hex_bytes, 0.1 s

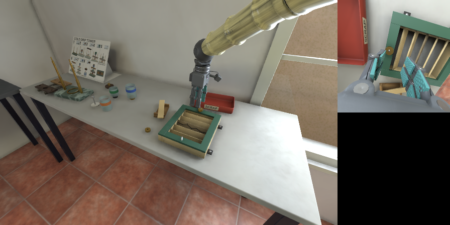R 141 387 629, -1 100 0, -52 -1 -85, 50. Base. Camera 498, 0 59 81, 100 0 0

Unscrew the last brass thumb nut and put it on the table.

8227AD80080380596F8CF800800800
